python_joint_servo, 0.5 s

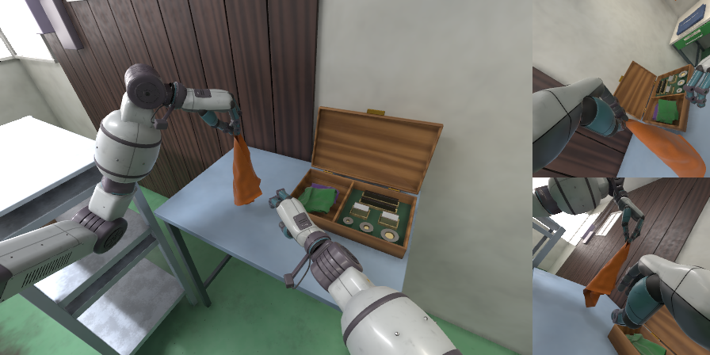R joints 78 54 -72 111 29 0 37, 728 -35 1011, 45 61 -65, 37 54 76, 44, tips 21 26 153, 30 90 154, 6 90 154. L joints 74 24 -15 111 45 -89 -13, 794 150 1223, 44 -1 -90, -65 68 -33, 0, tips 19 -55 152, 30 -66 155, 5 -57 153. Torso joints 476. Base. Camera 289 -304 1554, 65 45 -61, 52 -85 -8
right.servo_j([1.360, 0.949, -1.260, 1.935, 0.502, 0.003, 0.654])
right.gripper.move(0.044)
right.move_thumb(0.021, 0.026, 0.153)
right.move_index(0.030, 0.090, 0.154)
right.move_middle(0.006, 0.090, 0.154)
left.servo_j([1.298, 0.425, -0.269, 1.932, 0.787, -1.549, -0.219])
left.gripper.move(0.000)
left.move_thumb(0.019, -0.055, 0.152)
left.move_index(0.030, -0.066, 0.155)
left.move_middle(0.005, -0.057, 0.153)
torso.move(0.476)
base.move(0.000, 0.000, 0.000)

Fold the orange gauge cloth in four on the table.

right.servo_j([1.100, 0.882, -0.979, 1.962, 0.525, -0.097, 0.710])
right.move_thumb(0.022, 0.025, 0.153)
left.servo_j([1.319, 0.440, -0.276, 1.895, 0.881, -1.543, -0.339])
left.move_thumb(0.026, -0.087, 0.136)
left.move_index(0.029, -0.041, 0.143)
left.move_middle(0.007, -0.050, 0.148)
